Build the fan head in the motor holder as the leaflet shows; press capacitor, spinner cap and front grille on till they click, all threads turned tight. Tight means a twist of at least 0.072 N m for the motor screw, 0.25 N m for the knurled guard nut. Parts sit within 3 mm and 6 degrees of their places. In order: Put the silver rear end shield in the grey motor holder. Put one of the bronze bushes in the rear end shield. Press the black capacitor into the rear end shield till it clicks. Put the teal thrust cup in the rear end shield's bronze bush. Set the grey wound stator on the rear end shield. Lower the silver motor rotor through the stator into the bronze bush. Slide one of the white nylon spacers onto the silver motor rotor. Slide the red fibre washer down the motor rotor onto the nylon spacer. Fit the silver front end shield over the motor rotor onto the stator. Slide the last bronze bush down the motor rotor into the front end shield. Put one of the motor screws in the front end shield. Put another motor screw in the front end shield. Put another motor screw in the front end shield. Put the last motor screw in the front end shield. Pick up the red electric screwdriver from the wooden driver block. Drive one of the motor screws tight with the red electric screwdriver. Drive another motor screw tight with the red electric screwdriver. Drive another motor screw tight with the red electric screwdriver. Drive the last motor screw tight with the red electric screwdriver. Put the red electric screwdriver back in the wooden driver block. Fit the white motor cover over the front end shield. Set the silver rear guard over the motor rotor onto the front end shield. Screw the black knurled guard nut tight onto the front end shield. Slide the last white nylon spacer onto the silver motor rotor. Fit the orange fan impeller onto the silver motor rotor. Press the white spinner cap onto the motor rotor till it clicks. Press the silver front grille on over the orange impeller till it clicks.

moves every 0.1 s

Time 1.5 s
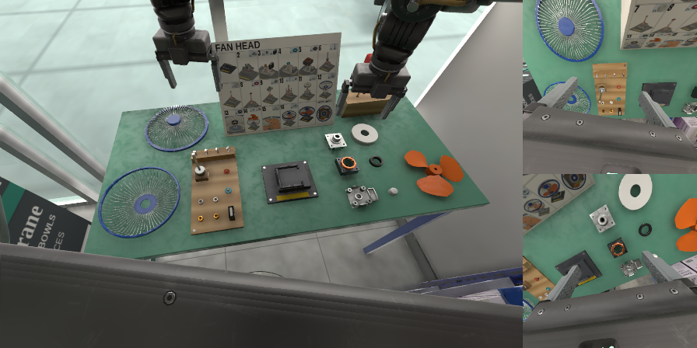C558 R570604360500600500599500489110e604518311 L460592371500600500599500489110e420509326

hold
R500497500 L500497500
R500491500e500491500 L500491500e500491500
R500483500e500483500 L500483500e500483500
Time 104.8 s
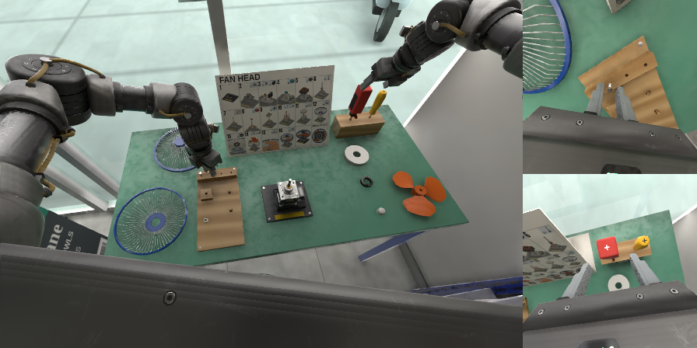C558 R596615406493588546599500515070e612544314 L457665352500600500581500441022e408565332

L500500500
L500500500500500500478
hold
hold
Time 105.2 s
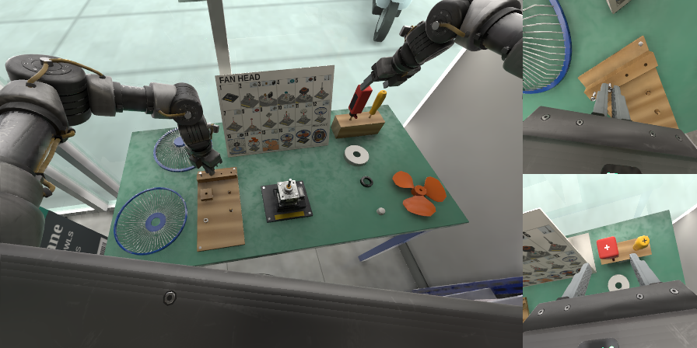C558 R596615406493588546599500515070e612544314 L457665352500600500581500441009e408565332

hold
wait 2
L500494500
L500486500
L500476500e496481501
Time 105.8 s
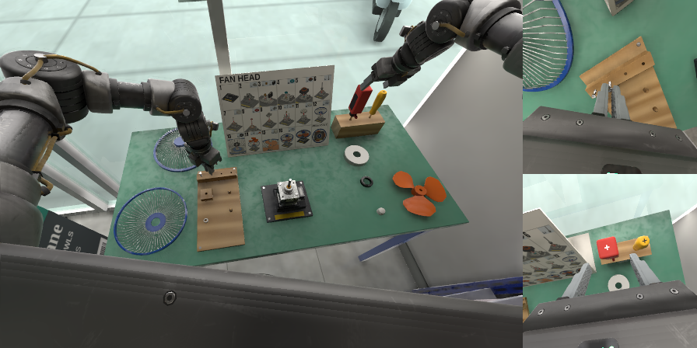C558 R596615406493588546599500515070e612544314 L457662352500600500581500441008e408564332

L500471499
L502472499
L506476499
L514480497
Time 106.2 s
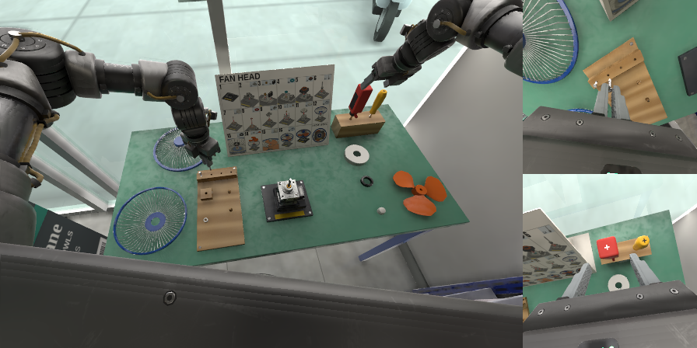C558 R596614406493588546599500515070e612544314 L459650352500600500581500441008e407556333

L523480495
L534480493e527485508
L543481491e537478510
L549481489e545479509
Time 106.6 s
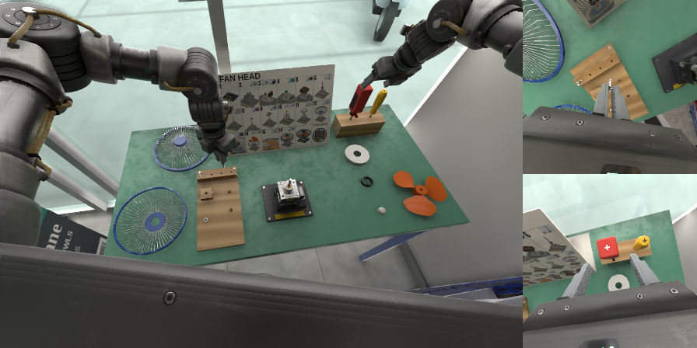C558 R596614406493588546599500515070e612544314 L474642349500600500581500441008e418549336

L552481488e546484507
L553481488e549482504
L552481489e550480501
L552480489e549481498
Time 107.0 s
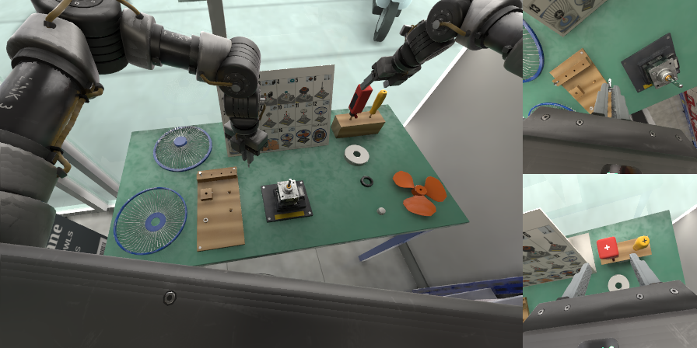C558 R596615406493588546599500515070e612544314 L496634344500600500581500441008e438541338

L553481488e550486495
L553482488
L552485488
L546490490
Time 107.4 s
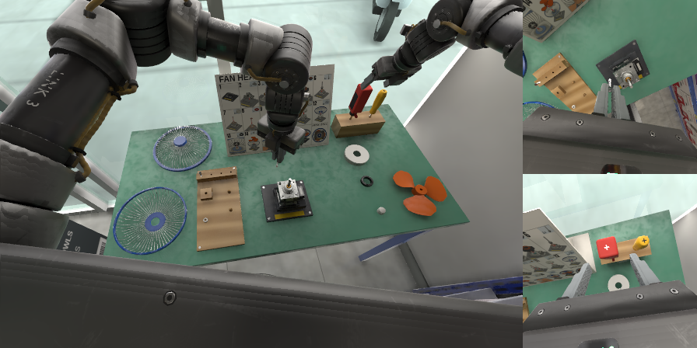C558 R596614406493588546599500515070e612544314 L517627339500600500581500441008e458536335

L540495491
L530498493
L521500495
L510506498
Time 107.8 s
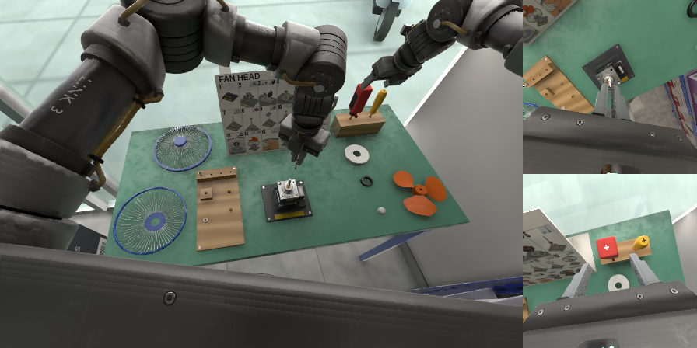C558 R596614406493588546599500515070e612544314 L529626337500600500581500441008e471537332

L503514499
L500525500
L500531500e504519501
L500528500501501500500
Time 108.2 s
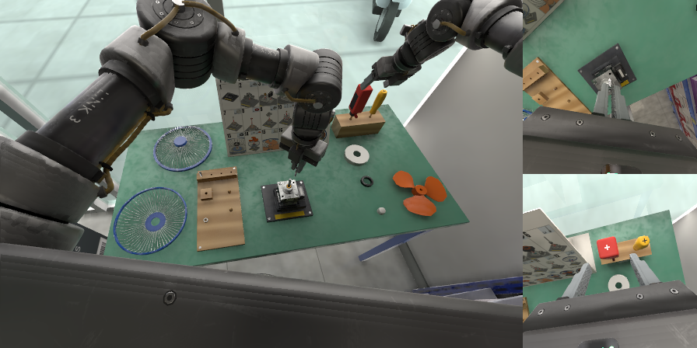C558 R596615406493588546599500515070e612544313 L529637336500600499581500441008e473544332

L500519500
L500509499
hold
L499500500
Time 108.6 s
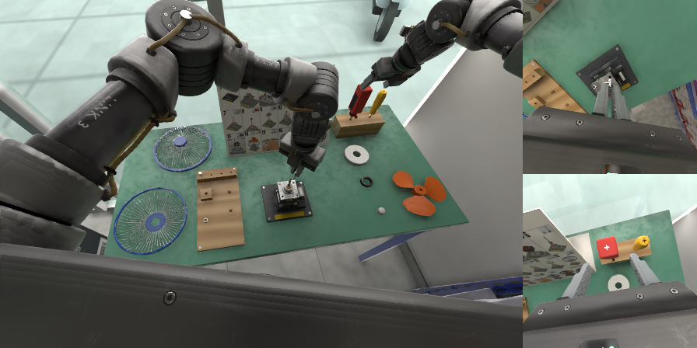C558 R596615406493588546599500515070e612544314 L529641337500600500580500441008e474547332

hold
L500500500
hold
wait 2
L500502499
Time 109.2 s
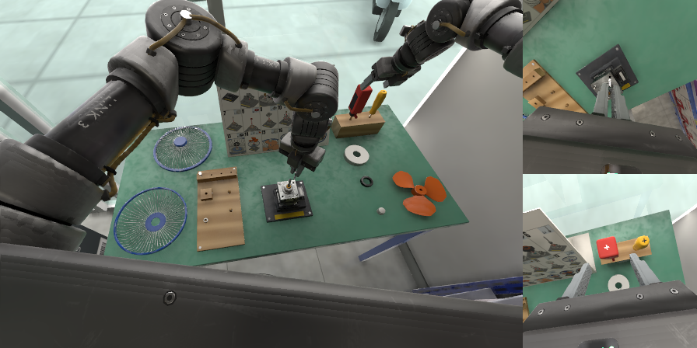C558 R596615406493588546599500515070e612544314 L529641337500600500580500441008e474547332

L500504499499500500500
L500508499
L500511500
L500512500
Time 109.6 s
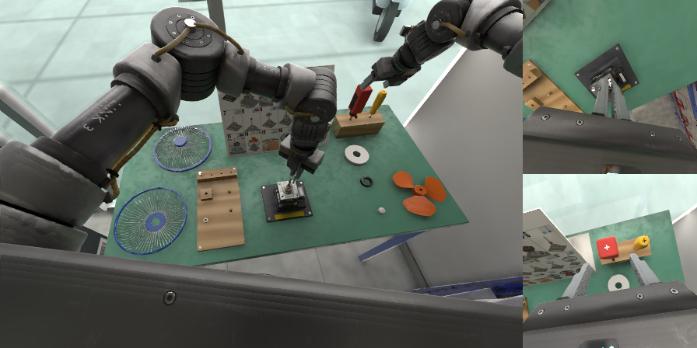C558 R596615406493588546599500515070e612544314 L529645336500600499581500441008e474549332

L499511500
L499511499
L500512499
L500512500
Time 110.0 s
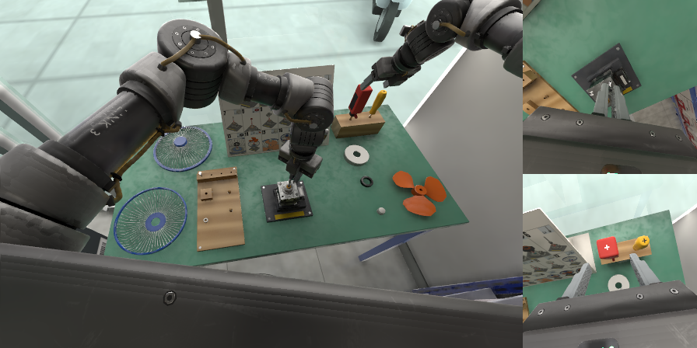C558 R596615406493588546599500515070e612544314 L530650336500600499580500441008e475553331

L500512501
L500512500
L500511499
L500508500
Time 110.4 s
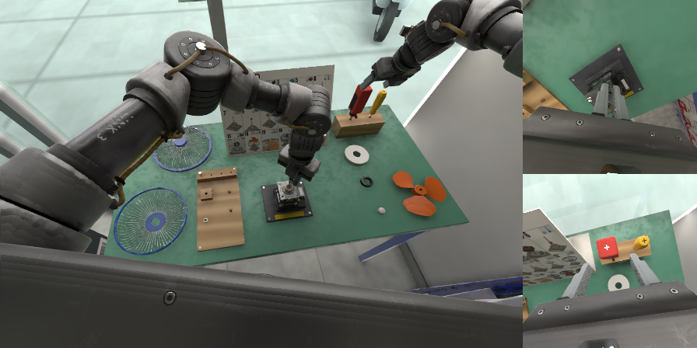C558 R596615406493588546599500515070e612544314 L529655336500600499580500441008e476557331

L500505500
hold
hold
hold
L500500500500500500510
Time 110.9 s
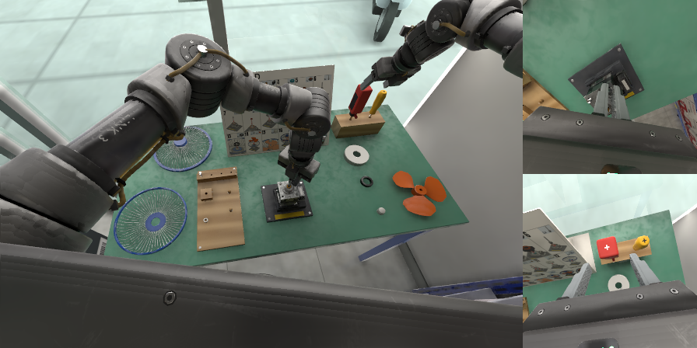C558 R596615406493588546599500515070e612544314 L529655336500600499580500441008e476558331

hold
hold
hold
L500496499
L500490499
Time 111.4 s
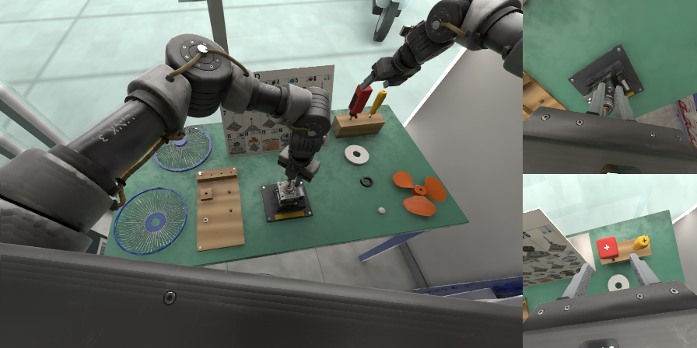C558 R596615406493588546599500515070e612544314 L529655336500600499580500441018e476558331

L500480500e497484501
L500469500e497474502
L499463500
L499465500
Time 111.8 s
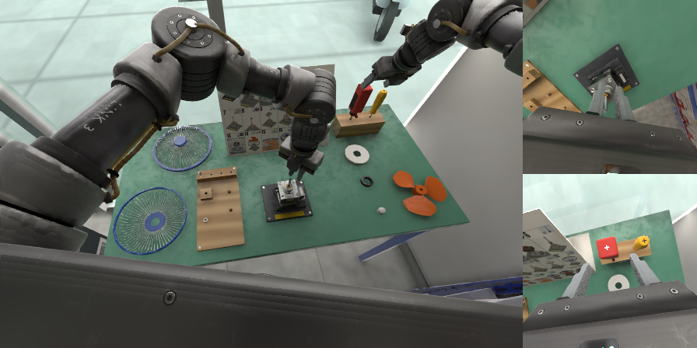C558 R596614406493588546599500515070e612544314 L529643336500600500580500441018e474548331

L498476500500500500504
L496487501
L488496502
L479499504
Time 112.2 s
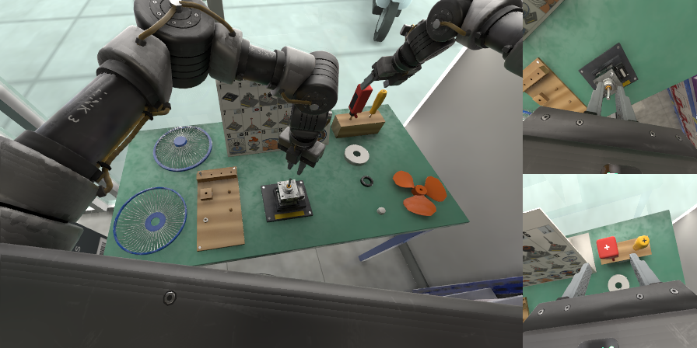C558 R596615406493588546599500515070e612544314 L527636337500600500580500441022e471544333

L467500506
L457500508
L449503509e453497510
L445506510e449497508
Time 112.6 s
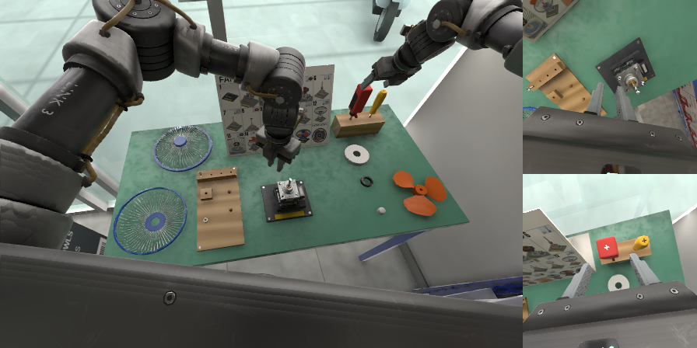C558 R596615406493588546599500515070e612544314 L511637340500600500580500441022e455543337

L444510510e450500505
L445513510
L444514510
L444514509500499500500
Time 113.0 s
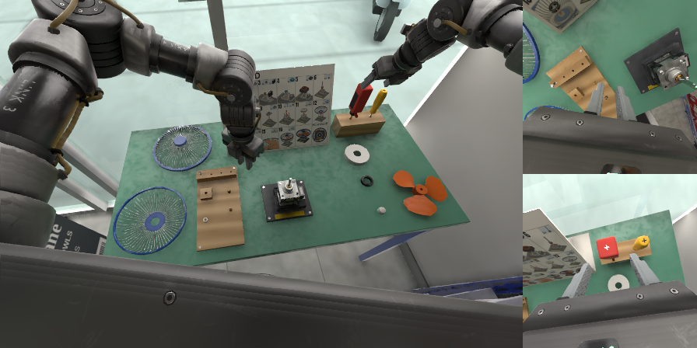C558 R596614406493588546599500515070e612543314 L488641344500600500580500440022e434544338

L444514510
L444514510e453505492
L446514509e456504490
L449514509e461505489
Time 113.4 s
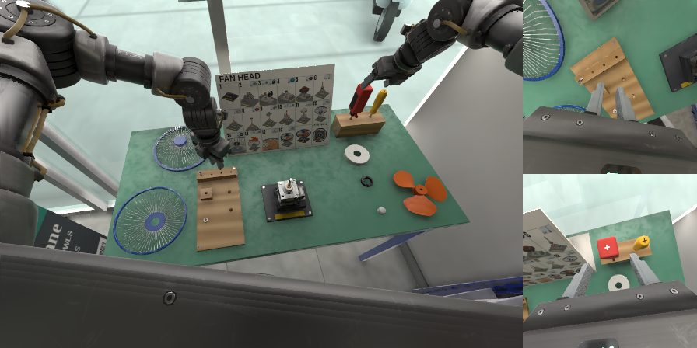C558 R596614406493588546599500515070e612543314 L465647348501600500581499441022e414547335

L456514508
L466514506
L477515503
L488514502
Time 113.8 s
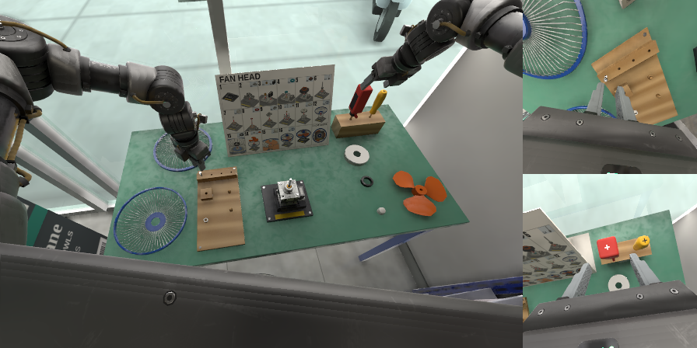C558 R596615406493588546599500515070e612544314 L450654350500600500581499441022e403551331

L495512501
L499510501
L500507500
hold
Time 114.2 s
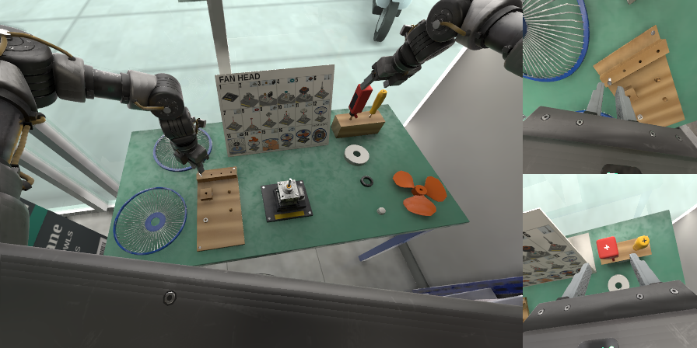C558 R596615406493588546599500515070e612544314 L448658350500600500581500441022e402554331

hold
hold
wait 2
L500503500
L500507501
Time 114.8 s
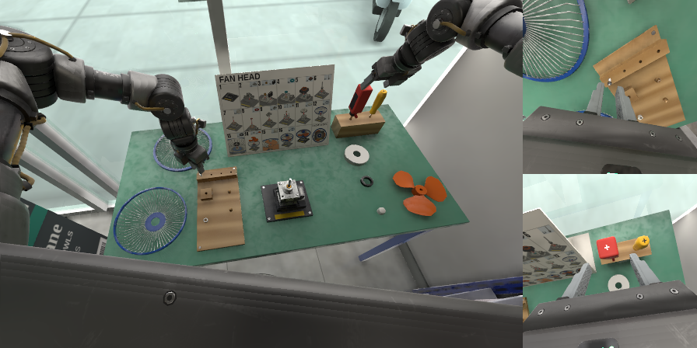C558 R596615406493588546599500515070e612544314 L448659351500600500581500441022e402554331

L500512501
L500514500
L500512500
L500507500
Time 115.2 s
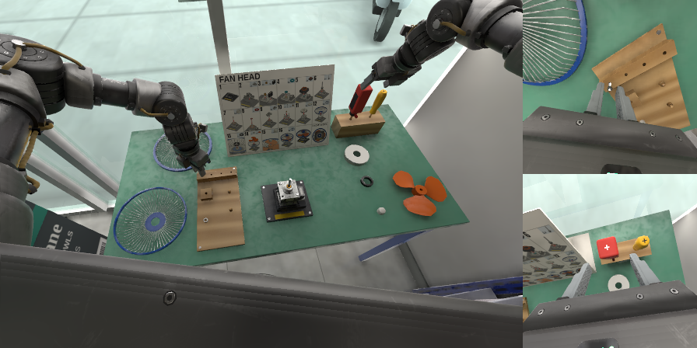C558 R596615406493588546599500515070e612544314 L448664351500600500581500441022e403558331

L500504500
hold
hold
L500499500500500500478
hold
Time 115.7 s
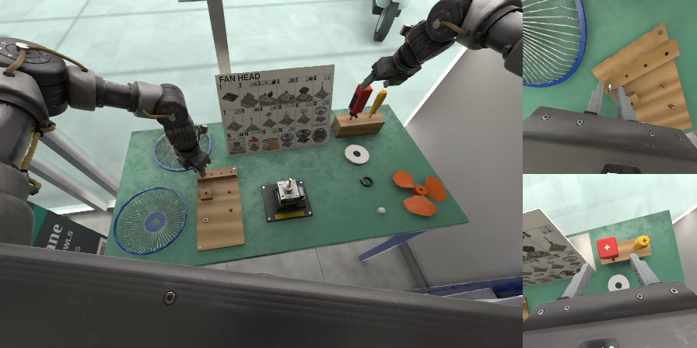C558 R596615406493588546599500515070e612544314 L448665351500600500581500441022e404558331

hold
hold
hold
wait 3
L500494499
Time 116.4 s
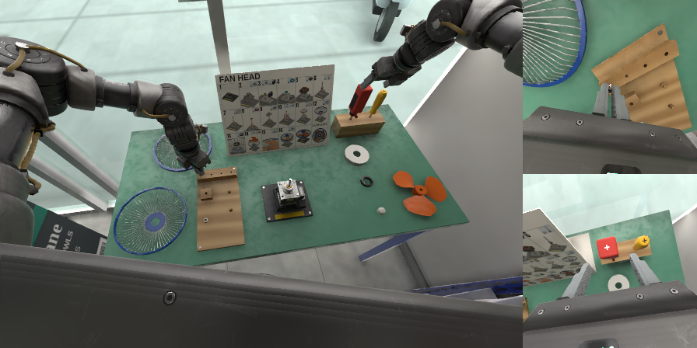C558 R596615406493588546599500515070e612544314 L448665351500600500581500441008e404558331

L500486499
Re500501500 L500477500e498481500
L501472500
L503472499
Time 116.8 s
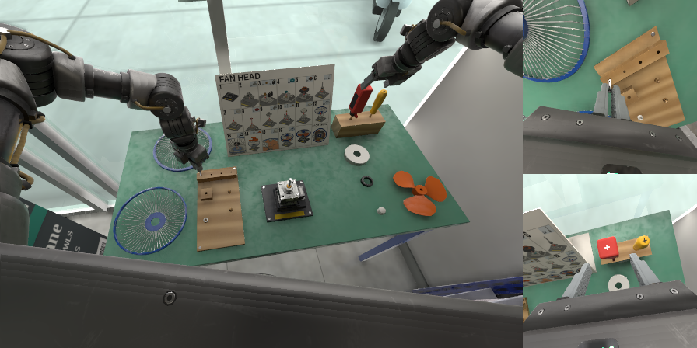C558 R596614406493588546599500515070e612544314 L449656351500600500581500441008e402552331

L506478497
L513482494
L523483491
L535483487
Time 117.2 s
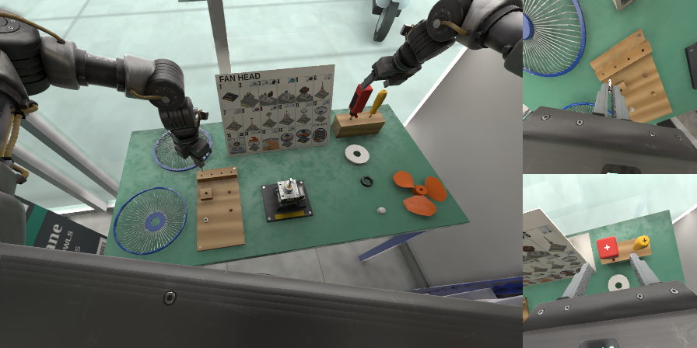C558 R596614406493588546599500515070e612544314 L454648349500600500581500441008e405547331

L545483483e535489511
L550483481
L552483480
L552484479
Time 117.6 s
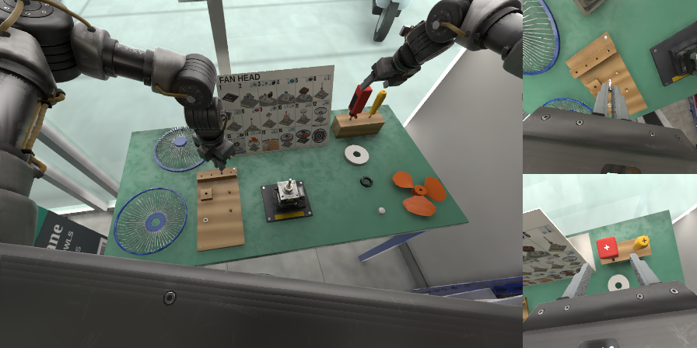C558 R596615406493588546599500515070e612544314 L473641341500600500581500441008e420544336

L553484480
L552484480e552489502
L553484480500501500500
L553483480
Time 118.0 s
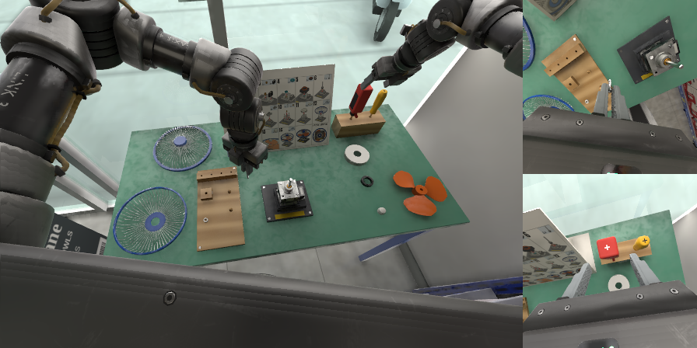C558 R596614406493588546599500515070e612544313 L495634333500600500581500441008e441539337

L552483480
L545485482
L539486485
L528490489e527492493
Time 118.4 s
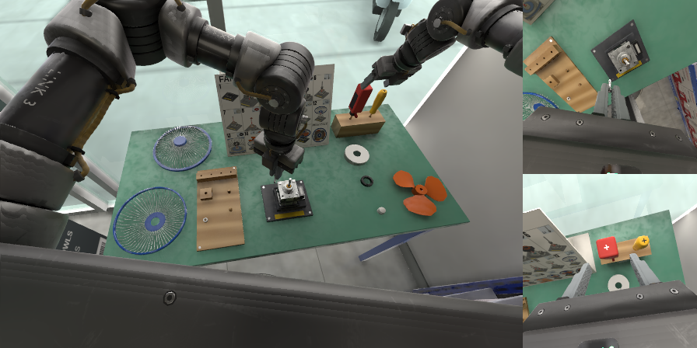C558 R596614406493588546599500515070e612544314 L515627326500600500580500441008e459536335

L519495492
L509504496
L503513499
L500524500
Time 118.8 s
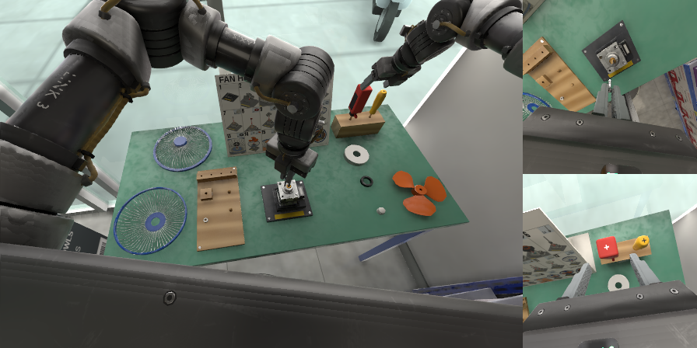C558 R596615406493588546599500515070e612544314 L520628324500600500580500441008e465537334

L499532500
L500528500
L500519500
L500509500
